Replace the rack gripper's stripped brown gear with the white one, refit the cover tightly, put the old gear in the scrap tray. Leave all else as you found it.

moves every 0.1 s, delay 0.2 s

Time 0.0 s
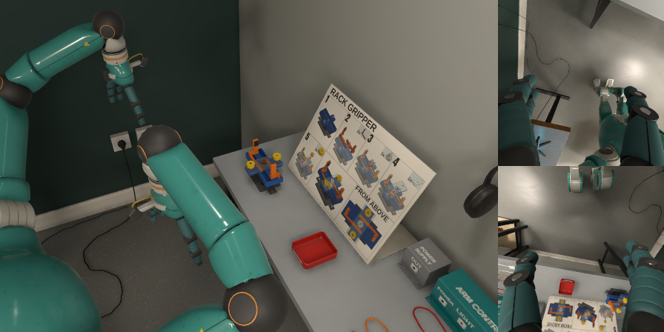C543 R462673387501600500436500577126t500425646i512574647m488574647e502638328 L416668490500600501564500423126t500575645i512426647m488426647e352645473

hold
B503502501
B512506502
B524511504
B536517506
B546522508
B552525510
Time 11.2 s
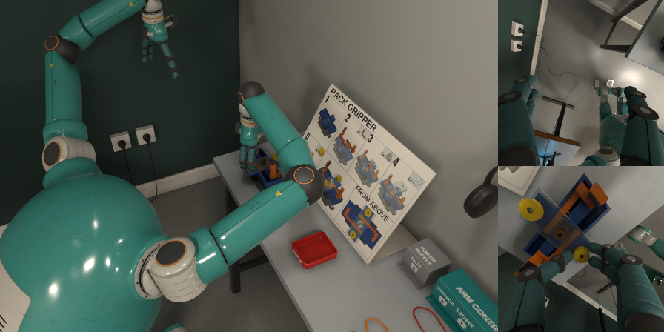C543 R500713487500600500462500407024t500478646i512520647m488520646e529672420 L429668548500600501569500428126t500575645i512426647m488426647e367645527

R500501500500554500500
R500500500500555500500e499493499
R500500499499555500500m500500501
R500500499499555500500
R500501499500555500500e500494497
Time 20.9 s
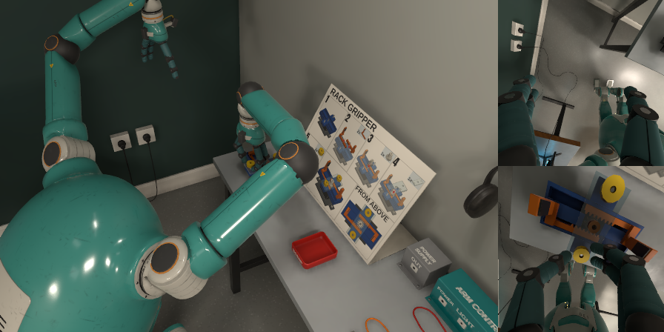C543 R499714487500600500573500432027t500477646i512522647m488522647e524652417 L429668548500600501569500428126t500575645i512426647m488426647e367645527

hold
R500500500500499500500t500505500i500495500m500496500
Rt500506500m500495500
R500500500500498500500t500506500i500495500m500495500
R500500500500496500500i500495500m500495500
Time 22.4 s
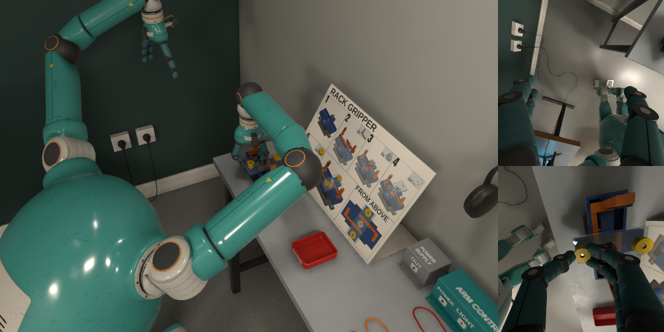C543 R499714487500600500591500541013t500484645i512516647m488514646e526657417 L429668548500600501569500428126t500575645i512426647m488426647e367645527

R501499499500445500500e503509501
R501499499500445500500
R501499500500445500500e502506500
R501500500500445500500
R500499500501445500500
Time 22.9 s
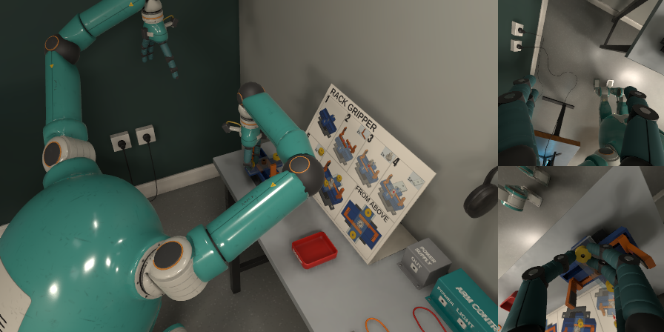C543 R500714487500600500512500599013t500485645i512516647m488515646e528662417 L429668548500600501569500428126t500575645i512426647m488426647e367645527

R500499500500445500500e501505501
R500500500500445500500
R500499500500445500500
R500499499500445500500e501505501
R499499499500445500500
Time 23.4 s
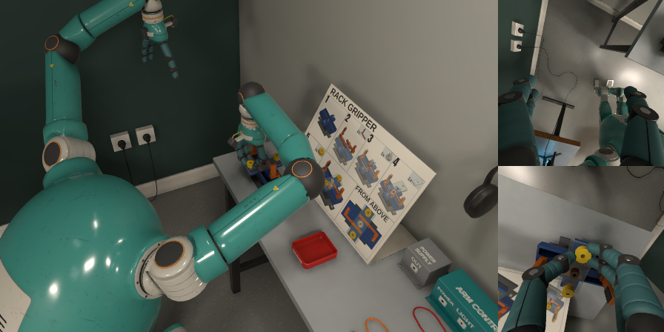C543 R500714487500600500421500561013t500485645i512516647m488515646e529665418 L429668548500600501569500428126t500575645i512426647m488426647e367645527

R499499499500445500500
R499499499500445500500e501505500
R499499499500445500500
R499499499500445500500
R500499498500445500500e500504502
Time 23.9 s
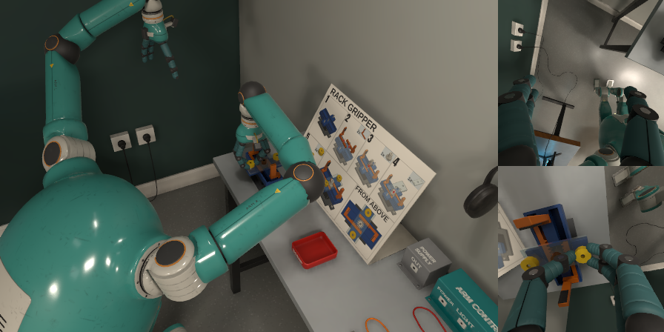C543 R500714488500600500407500464013t500485645i512516647m488515646e529669419 L429668548500600501569500428126t500575645i512426647m488426647e367645527

R500499498500445500500
R500499498500445500500
R500499498500448500500e501504499
R500499498500468500500
R501499498500489500500
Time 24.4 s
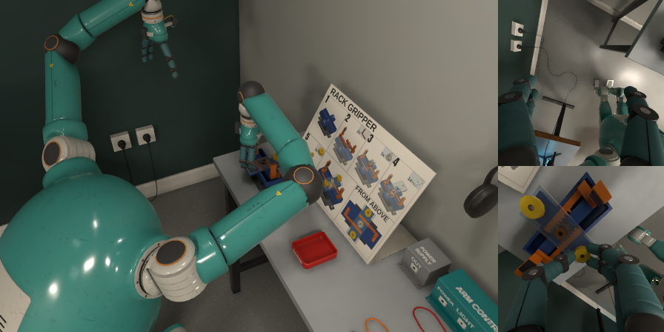C543 R500713488500600500482500402013t500484646i512515647m488514646e529672421 L429668548500600501569500428126t500575645i512426647m488426647e367645527

R501500498500498500500
hold
R500500500
hold
hold
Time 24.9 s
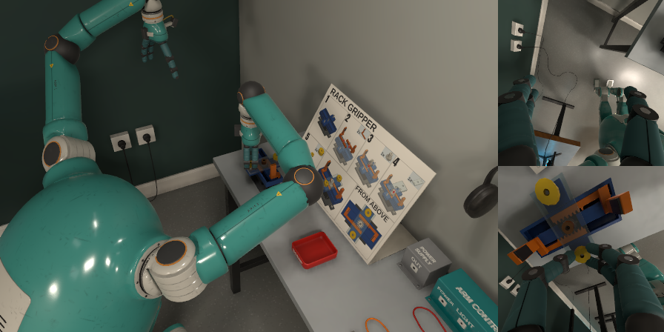C543 R499714488500600500502500400013t500484646i512515647m488514646e529673421 L429668548500600501569500428126t500575645i512426647m488426647e367645527

hold
R501499499500501500500t500514494i500488495m500491497
R501499498t500506498i500495498m500496499
R501499498500502500500t500499500i500501500m500501500
R501500499500504500500t500498500i500502500m500502500
R501500499500509500500t500498500i500503500m500503500
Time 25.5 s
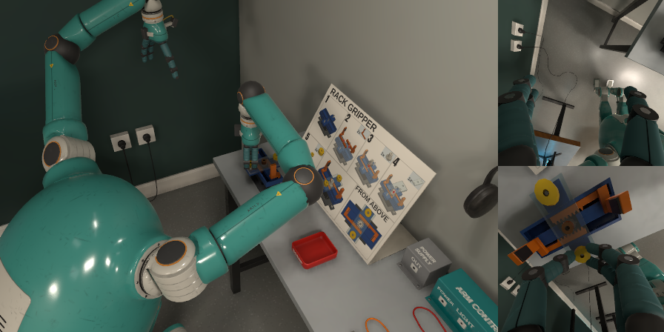C543 R499713488500600500501500400014t500484646i512515647m488514646e529673421 L429668548500600501569500428126t500575645i512426647m488426647e367645527

R501500499499518500500t500497500i500504500m500504500
R501500500499535500500t500496499i500505500m500506500
R501500500500550500500t500496499m500504500e500494498
R501500499500557500500t500498499
R500499499500559500500
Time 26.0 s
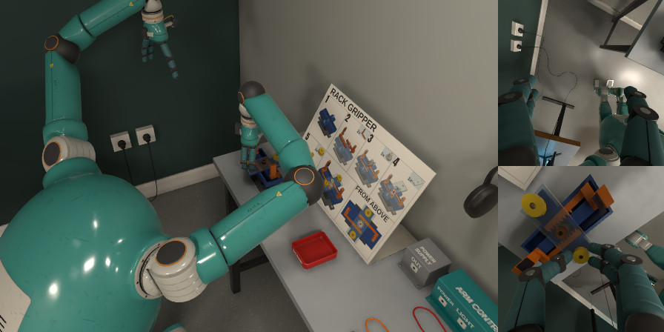C543 R500713487500600500470500405023t500479646i512519647m488519646e529673420 L429668548500600501569500428126t500575645i512426647m488426647e367645527

R500500500499558500500e499492498
R500500500499558500500
R500500499499558500500
R500500499500559500500
R500500499500559500500e499493499
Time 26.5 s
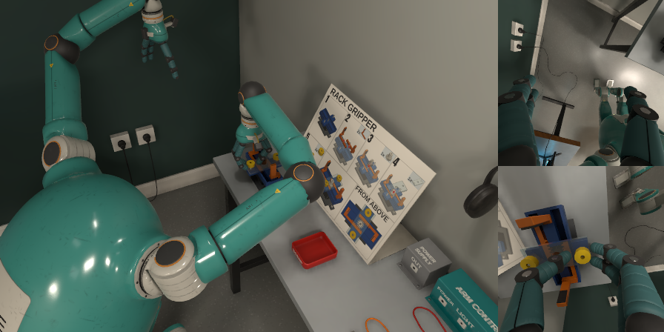C543 R500713487500600500402500482027t500477645i512522647m488521646e529669419 L429668548500600501569500428126t500575645i512426647m488426647e367645527

R499500499499558500500
R499499500499558500500e498491498
R499500500500559500500
R500500500500559500500
R499500500500559500500e498491498
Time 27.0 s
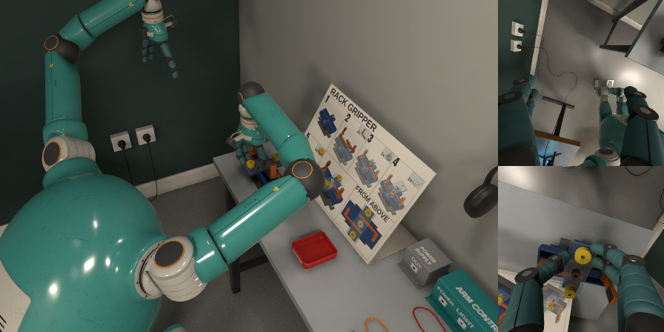C543 R500713487500600500439500579027t500477645i512522647m488521646e529665418 L429668548500600501569500428126t500575645i512426647m488426647e367645527

R499500500499559500500
R499499500500559500500
R500500500500558500500e497490499
R500500500500559500500
R499500501500559500500
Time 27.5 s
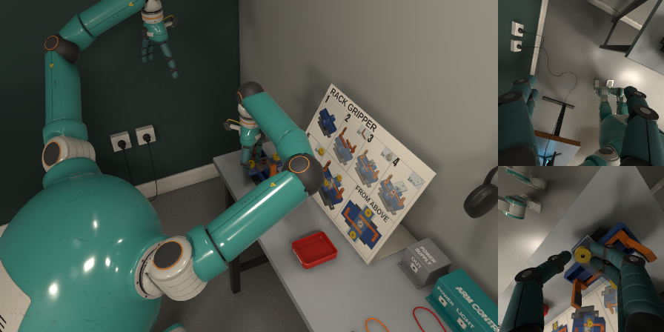C543 R499713487500600500543500590027t500477645i512522647m488521646e528662417 L429668548500600501569500428126t500575645i512426647m488426647e367645527

R499500501499558500500e496491499
R500500501499559500500
R500500501500555500500
R500500501500534500500e497493499
R500500500500512500500
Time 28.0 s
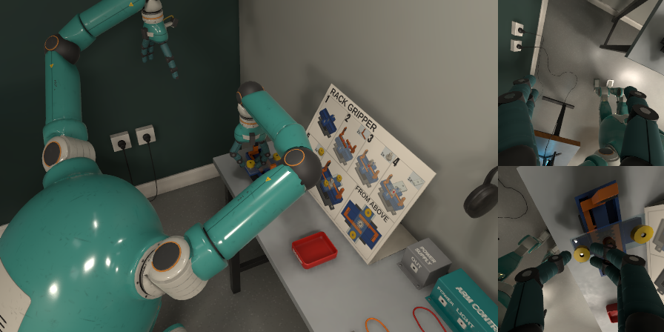C543 R499713487500600500600500502027t500477645i512522647m488521646e526656417 L429668548500600501569500428126t500575645i512426647m488426647e367645527

hold
hold
Rt500503500i500495500m500496500
R500500500500499500500t500504500
R500500500500498500500t500504500i500494499m500496500
R500500500500496500500t500504500i500494499m500496500
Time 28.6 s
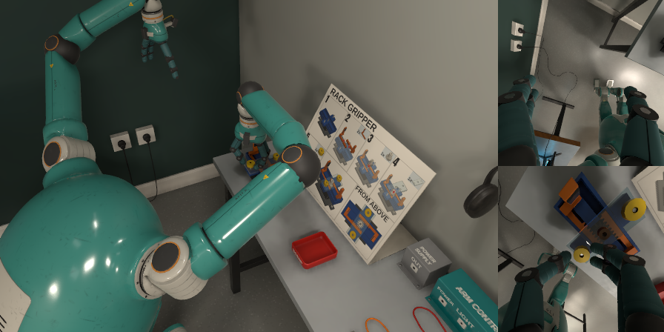C543 R499713487500600500596500472026t500477645i512521647m488521646e525654417 L429668548500600501569500428126t500575645i512426647m488426647e367645527

R500500500500491500500t500504500i500499499m500496500
R500500500500482500500t500499500m500496500
R500500499500465500500t500499500m500495500
R500500499500450500500t500504499i500497499m500498499e503506500
R500500499501443500500t500511497i500492498m500494498
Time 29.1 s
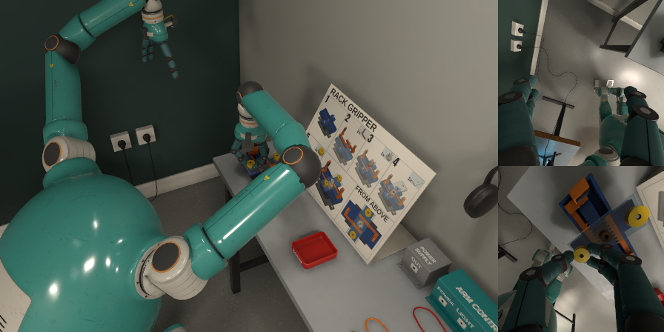C543 R499713487500600500599500487017t500481646i512517646m488515647e526655417 L429668548500600501569500428126t500575645i512426647m488426647e367645527

R500499500501441500500t500516494i500488496m500491496
R500499500500441500500t500516493i500487495m500489495
R500499500500441500500i500486495m500489495e502508502
R500499500500441501500t500515494
R500499500500442501500i500486495e502506500
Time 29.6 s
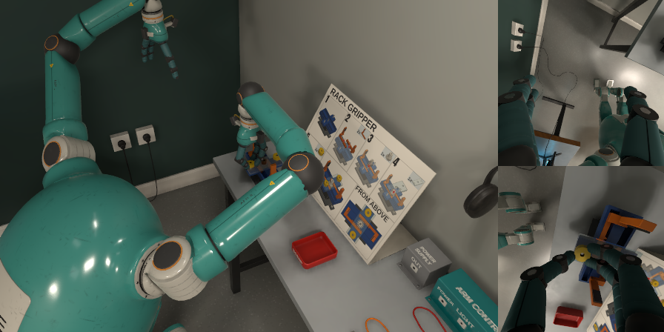C543 R500713486500600500562500578014t500484645i512517646m488513646e528661417 L429668548500600501569500428126t500575645i512426647m488426647e367645527

R499498500500442500500
R499498500501441500500
R499499500500441500500e501507502
R499498499500441500500
R499498499500441500500
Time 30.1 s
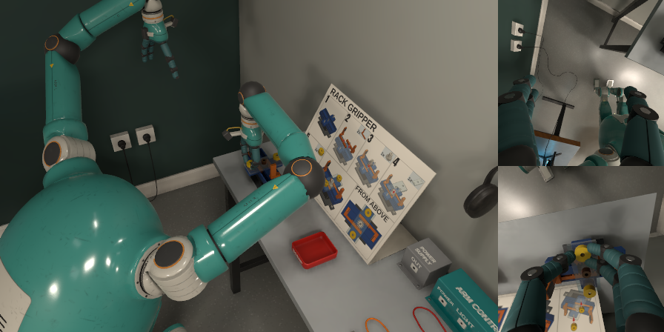C543 R500713487500600500459500591013t500484645i512517646m488513646e529665418 L429668548500600501569500428126t500575645i512426647m488426647e367645527

R499498499500441500500e500504502
R499498499500441500500
R499499499500441500500
R500500499500441500500e500504502
R499500499500441500500
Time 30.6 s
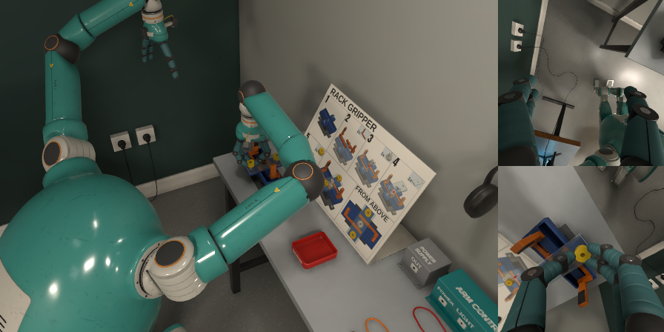C543 R500713487500600501400500505013t500484645i512516646m488513646e529668419 L429668548500600501569500428126t500575645i512426647m488426647e367645527

R500500499500441500500
R500500499500441500500
R500500499500441500500e500504501
R500500498500446499500
R501500498500466499500
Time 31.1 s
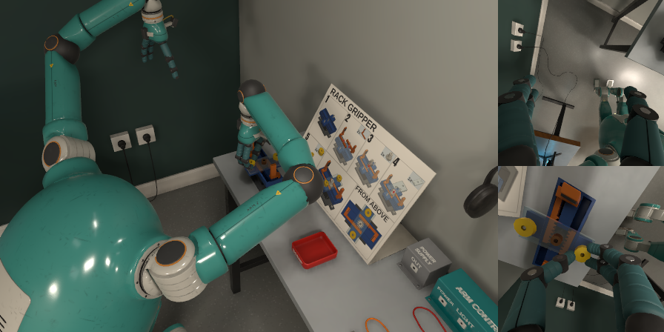C543 R500712488500600500451500413013t500484645i512516646m488512646e529672421 L429668548500600501569500428126t500575645i512426647m488426647e367645527

R501501499
hold
hold
R501496499
R502489499500503500500
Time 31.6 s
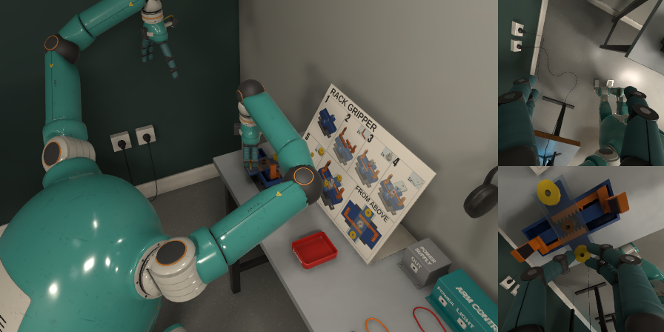C543 R499712488500600500502500400013t500484645i512516646m488512645e529673421 L429668548500600501569500428126t500575645i512426647m488426647e367645527

R502482499500517500500e497483498
R501477499499532500500t500512495i500488496m500492498e495473495
R501475494499543500500t500510496i500489496m500494498e496473493
R503477489500549500500t500512495i500488496m500493498e500479489
R505485481500551500500t500513495i500487495m500491497e506485481
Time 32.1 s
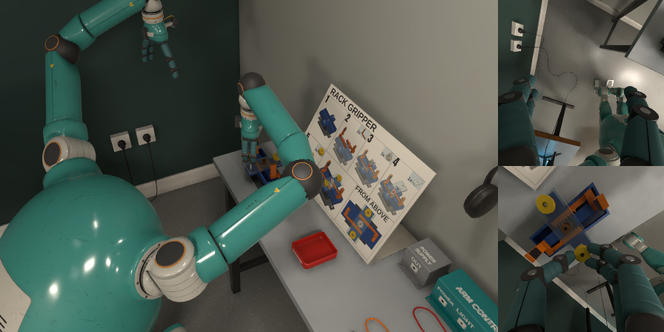C543 R500705487500600500477500403013t500484645i512516646m488512646e528666420 L429668548500600501569500428126t500575645i512426647m488426647e367645527

R506492476499552500500t500515493i500485494m500490496e509488476
R506497473499552500500
R507499473499551500500
R507500473500551500500t500514494e509493472
R507500473500551500500e507491471
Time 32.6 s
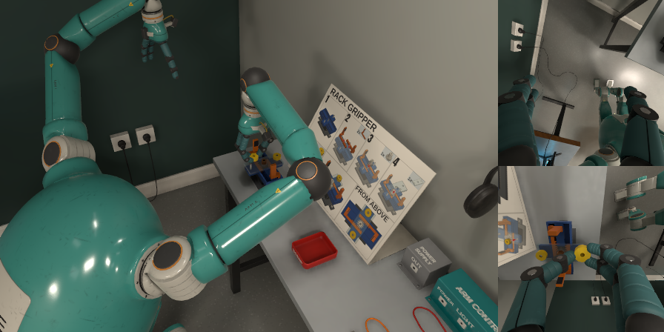C543 R502698477500600500408500462013t500484645i512516646m488512646e531658410 L429668548500600501569500428126t500575645i512426647m488426647e367645527

R507501472499552500500e506492471
R506504474499552501500e505493472
R505512478499552501500
R504519484499549500500
R502528491499537500500
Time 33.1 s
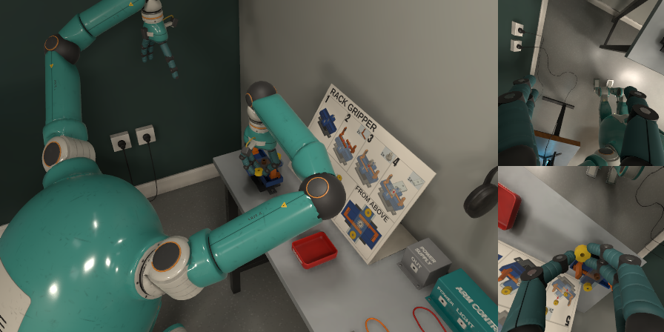C543 R506699462500600500416500554013t500484645i512516646m488512646e535654394 L429668548500600501569500428126t500575645i512426647m488426647e367645527

R501535497500522500500
R500544499500510500500t500512495i500487495m500492497
R500548499t500510497i500489496m500494498
R499541500
R500529500t500512495i500487495m500493497
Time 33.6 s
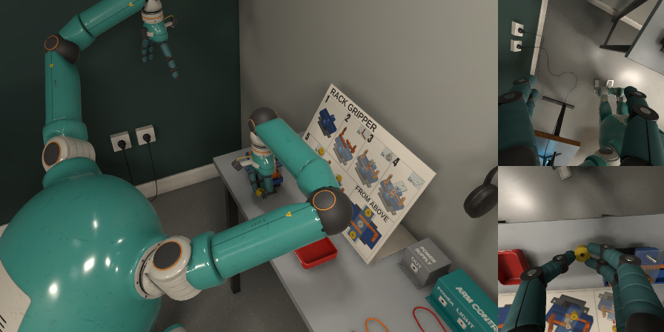C543 R508716457500600500460500591013t500484645i512516646m488512646e538659389 L429668548500600501569500428126t500575645i512426647m488426647e367645527

R500518500t500511496i500489496m500494498
R500510500
Rt500510496
hold
hold
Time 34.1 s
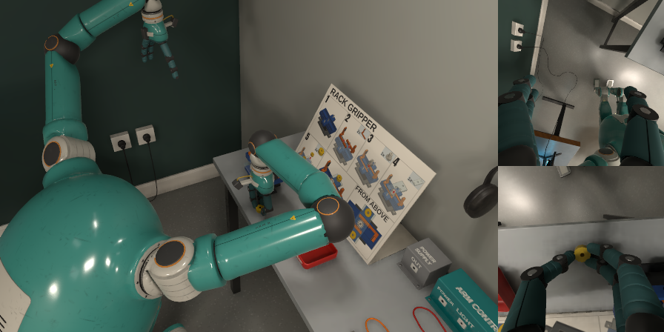C543 R507731457500600500459500591014t500483645i512516646m488513646e540666390 L429668548500600501569500428126t500575645i512426647m488426647e367645527

Rt500505498i500494498m500497499
R500500500t500501500i500499500m500499500
Rt500499500i500502500m500502500
Rt500498500i500503500m500503500
Rt500496500i500504500m500504500
Rt500495500i500505500m500508500
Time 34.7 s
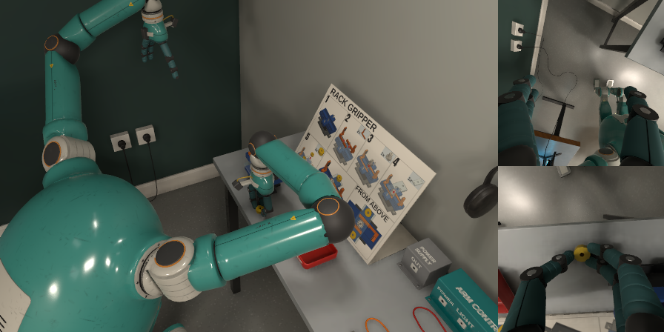C543 R507731457500600500459500591016t500482646i512517647m488513647e540666390 L429668548500600501569500428126t500575645i512426647m488426647e367645527

hold
Ri500502500
hold
hold
R500495500
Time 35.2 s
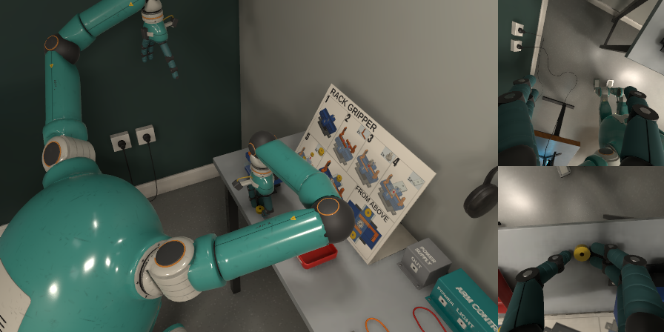C543 R507731457500600500459500591028t500477646i512523647m488521646e540666390 L429668548500600501569500428126t500575645i512426647m488426647e367645527

R500486500
R500472500
R501459500e494481498
R500452501500502500500e493478497
R500454501500504500500e493480498
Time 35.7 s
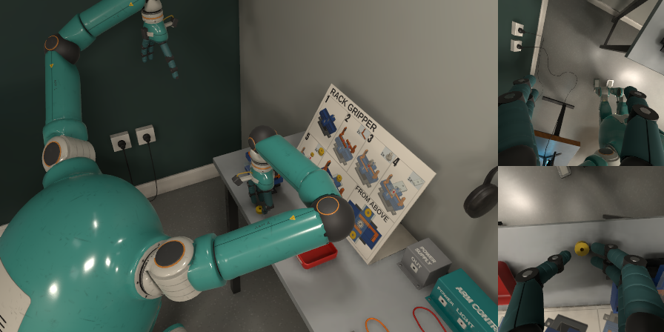C543 R507724457500600500459500591029t500476646i512523647m488522646e540664390 L429668548500600501569500428126t500575645i512426647m488426647e367645527

R501461502499515500500e493482500
R502469506499534500500e492483504
R504479513499548500500e491485509
R507488520500552500500e491488515
R509494525500552500500e491491518
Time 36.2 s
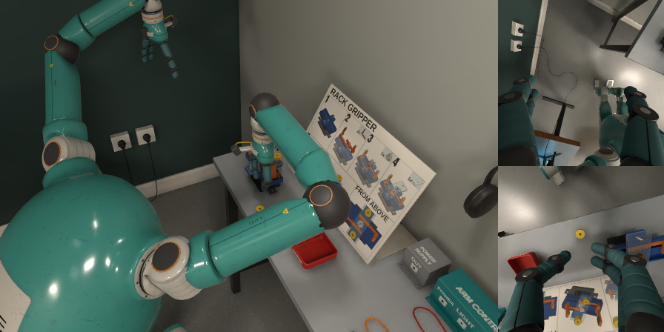C543 R508702459500600500485500599029t500476646i512523647m488522646e536653390 L429668548500600501569500428126t500575645i512426647m488426647e367645527

R509498527500552500500e491493520
R509500527500552500500e491495521
R509500526500552499500e489493521
R509501526499552499500e488494522
R508500527500552500500e487495522
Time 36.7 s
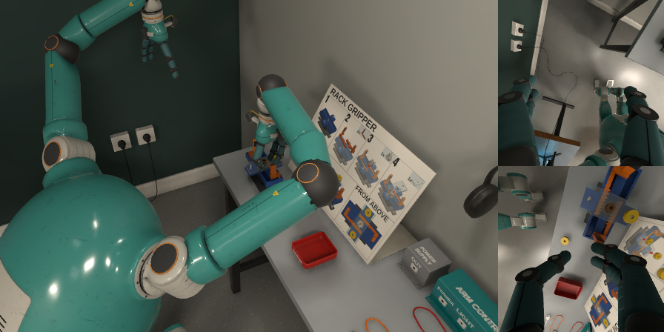C543 R512698472499600500574500568029t500476646i512523647m488522646e531648399 L429668548500600501569500428126t500575645i512426647m488426647e367645527

R509501527500552500500e487497523
R509500526500552499500e486497523
R509500526500552499500e485498524
R509502526500552499500e484501524
R507507522500549500500e487503521
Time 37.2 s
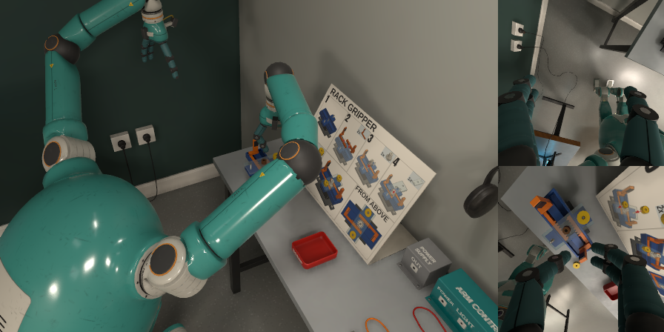C543 R517698486500600500597500476029t500476646i512523647m488522646e523646412 L429668548500600501569500428126t500575645i512426647m488426647e367645527

R505512514500543500500e492503513
R503511507500530499500
R501506502500515499500
hold
hold
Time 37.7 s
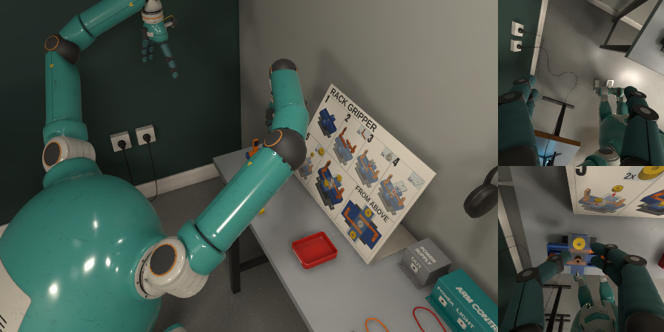C543 R520702496500600500549500413029t500476646i512523647m488522646e517647421 L429668548500600501569500428126t500575645i512426647m488426647e367645527

hold
R499507501500501500500
R498515502500503500500
R499520502500503500500
R500521501500503500500
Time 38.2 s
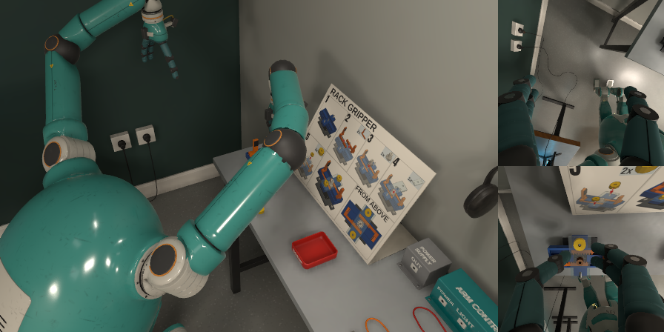C543 R520703496500600500545500411029t500476646i512523647m488522646e518648421 L429668548500600501569500428126t500575645i512426647m488426647e367645527

R500517500
R500511500
R499505500
hold
R500500500
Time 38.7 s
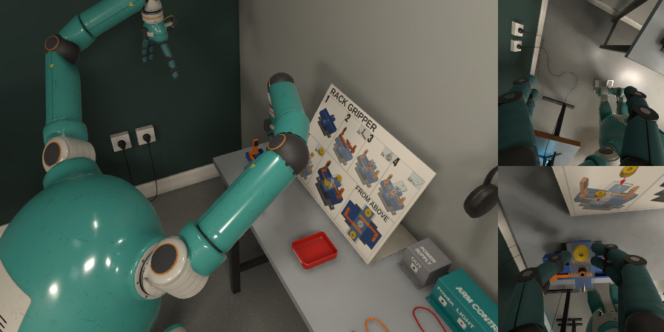C543 R520713496500600500541500409029t500476646i512523647m488522646e519651422 L429668548500600501569500428126t500575645i512426647m488426647e367645527

hold
Rt500505500i500496500m500496500
Rt500506500i500495500m500495500
R500500501500499500500i500495500
R500500501500498500500i500495500m500495500
R500500500500497500500t500500499i500495500m500495500
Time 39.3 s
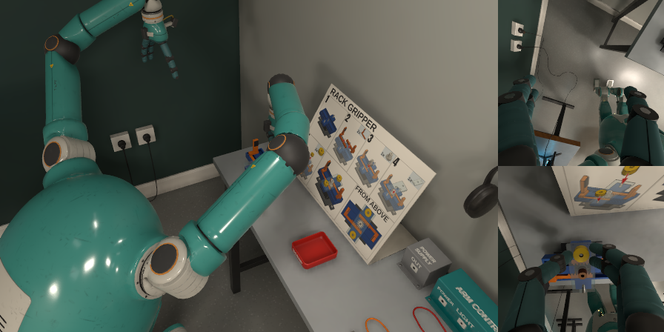C543 R519713497500600500541500409022t500480646i512520647m488519646e520651422 L429668548500600501569500428126t500575645i512426647m488426647e367645527

R500500499500491500500i500495500m500495500
R500500500500482500500t500506498i500497499m500498499
R500500500501467500500t500515495i500492496m500493497e503502498
R499500500501453500500t500522492i500486494m500488495
R500500499500446500500t500521491i500484493m500486494
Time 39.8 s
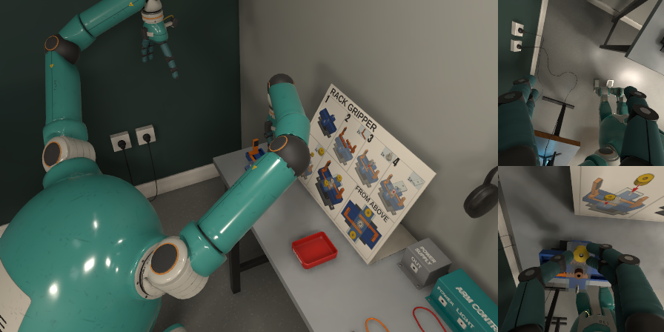C543 R519713497500600500560500420017t500481645i512516647m488515647e520652422 L429668548500600501569500428126t500575645i512426647m488426647e367645527

R500500499500445500500t500520491i500483493m500485494e504507500
R501500499500444500500
R501499499501445500500e504505499
R501500499501445501500
R501500499500445500500
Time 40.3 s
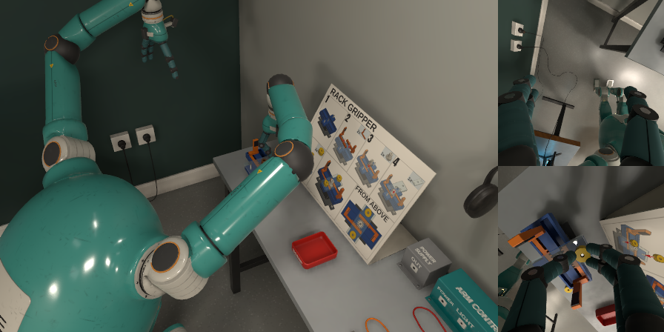C543 R519713496500600500600500508013t500484645i512515646m488514646e522656422 L429668548500600501569500428126t500575645i512426647m488426647e367645527

R501499499500445500500e502504499
R501499500500445500500
R501499500501444500500
R501500500501445500500
R501500500500445500500e501504501
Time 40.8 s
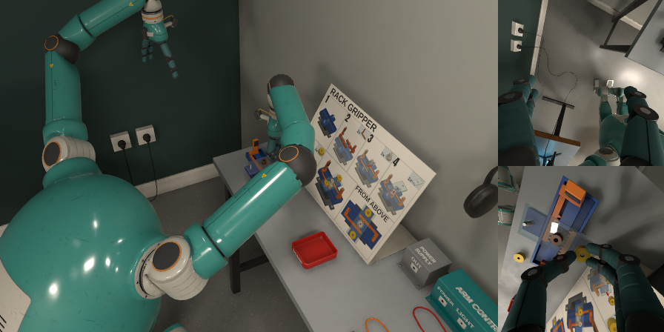C543 R519713496500600500544500590013t500484645i512515646m488514646e524659421 L429668548500600501569500428126t500575645i512426647m488426647e367645527

R501499500500445500500
R500499500501445500500
R500499500501444500500e502505500
R500499500500444500500
R500499500500445500500
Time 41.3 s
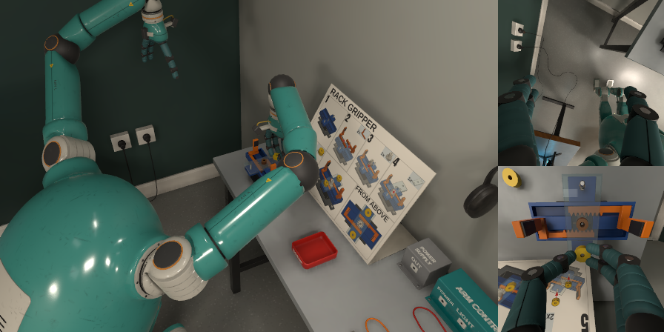C543 R520713496500600501445499584013t500485645i512515646m488514646e526663421 L429668548500600501569500428126t500575645i512426647m488426647e367645527

R500500500500445500500e500502501
R500499500500445500500
R500499500500445500500
R500499500500445500500
R500499500501445500500e500501502
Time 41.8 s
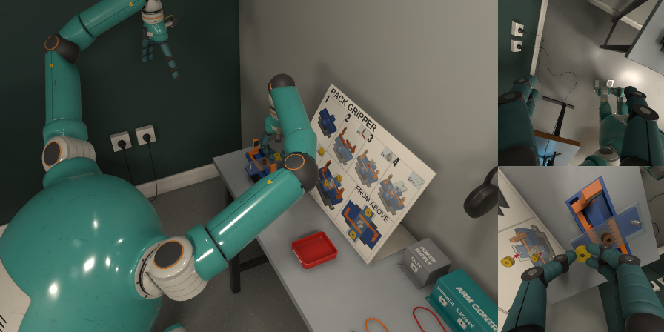C543 R520713496500600500400500495013t500484645i512515646m488514646e526665422 L429668548500600501569500428126t500575645i512426647m488426647e367645527

R500499500501444500500
R499499500501445500500
R500499500500449500500
R500499499500468500500e500500500
R500499499500488500500
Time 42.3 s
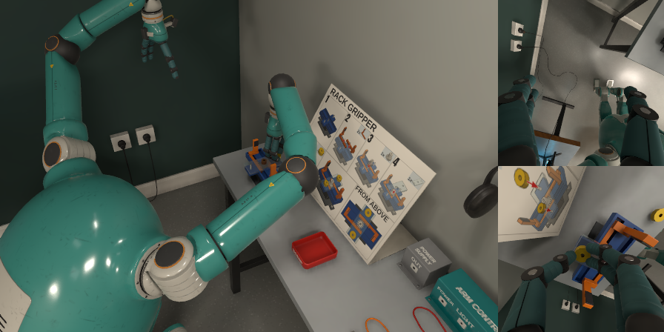C543 R520713497500600500452500412013t500485645i512515646m488514646e526668423 L429668548500600501569500428126t500575645i512426647m488426647e367645527

hold
hold
Rt500515493i500487495m500489495
R500499499500502500500t500505499i500496499m500496499
Rt500499500i500501500m500501500
R501499499500504500500t500498500i500502500m500502500
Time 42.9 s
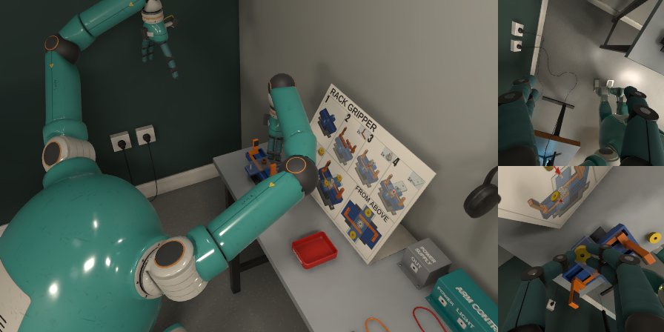C543 R520713497500600500471500404013t500484645i512515646m488514646e526668423 L429668548500600501569500428126t500575645i512426647m488426647e367645527

R501500500500510500500t500497500i500503500m500504500
R500500500500518500500t500497500i500504500m500504500
R500500500499533500500
R501500499499547500500m500503500e499495499
R500501499499553500500t500499500
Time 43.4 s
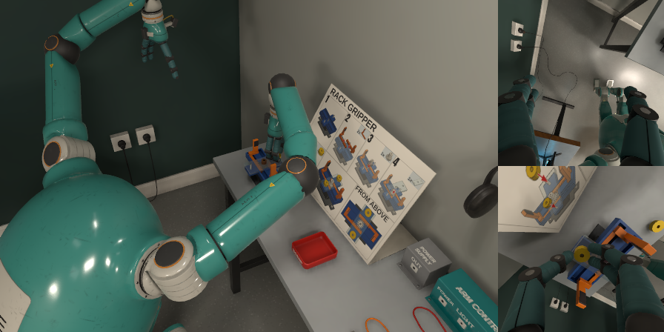C543 R520713497500600500450500413022t500480646i512519647m488519646e526668423 L429668548500600501569500428126t500575645i512426647m488426647e367645527

R500500499500555500500t500499500i500501500
R500500500500555500500e500496498
R501500500499555500500t500499500
R500500499499555500500e498493500
R500501499499554500500
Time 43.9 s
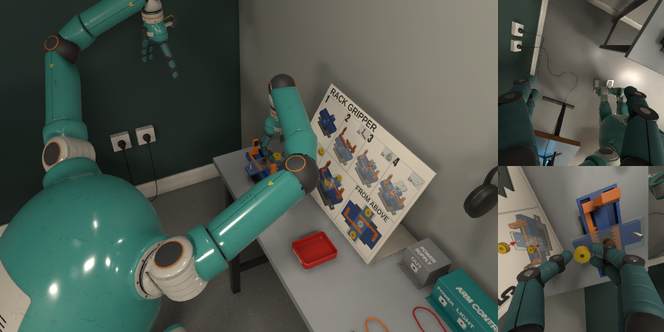C543 R520713496500600500400500495026t500478646i512521647m488521646e526666422 L429668548500600501569500428126t500575645i512426647m488426647e367645527

R500500499500555500500
R499500499500555500500e499493499
R499500500500554500500
R499500500500555500500
R499500499499555500500
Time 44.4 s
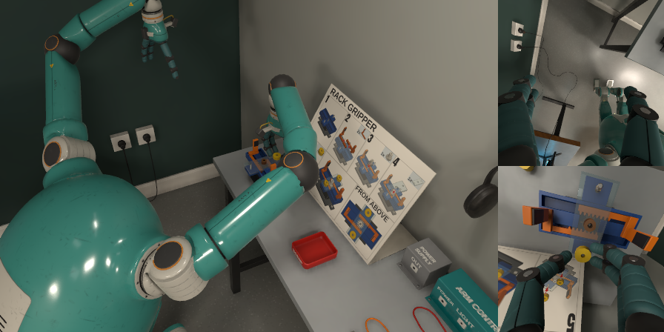C543 R520713496500600500444500583026t500478646i512521647m488521647e526663421 L429668548500600501569500428126t500575645i512426647m488426647e367645527

R499500500499555500500e497493499
R499500501500554500500
R499500500500554500500
R499500500499554500500e496493501
R500500501500555500500
